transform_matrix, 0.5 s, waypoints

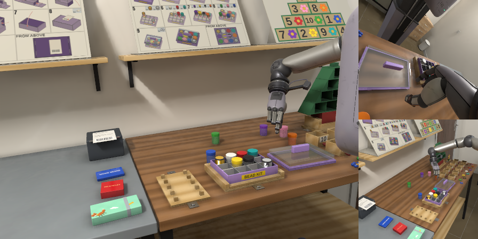R 467 -262 87, 0 1 -100, -50 87 1, 24, tips 12 14 105, 12 65 106, 6 37 62, -8 34 55. Base. Camera -98 452 367, 83 -50 -26, -53 -84 -7
matrix: -0.867 -0.498 0.001 0.467 -0.498 0.867 0.007 -0.262 -0.005 0.006 -1.000 0.087; gripper: 0.024; thumb: 0.012 0.014 0.105; index: 0.012 0.065 0.106; middle: 0.006 0.037 0.062; ring: -0.008 0.034 0.055
base: 0.000 0.000 0.000

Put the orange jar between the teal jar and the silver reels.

matrix: -0.866 -0.499 0.001 0.482 -0.499 0.866 0.001 -0.352 -0.001 0.000 -1.000 0.065; gripper: 0.025; middle: 0.006 0.037 0.061
